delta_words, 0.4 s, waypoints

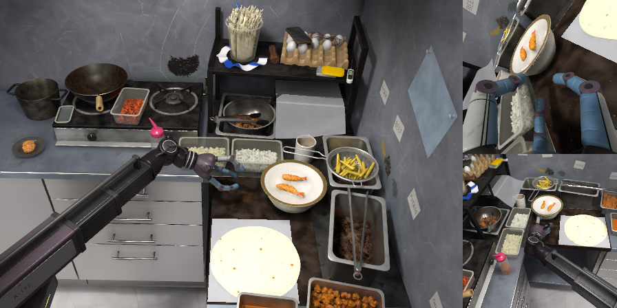R 42 1016 1047, 92 38 -4, -38 92 -12, 51, tips 0 -34 146, 29 17 147, -29 17 146. Camera 1104, 2 66 75, 100 -3 0

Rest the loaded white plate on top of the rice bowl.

R left 3 open 3t500499500i501501500m500500500
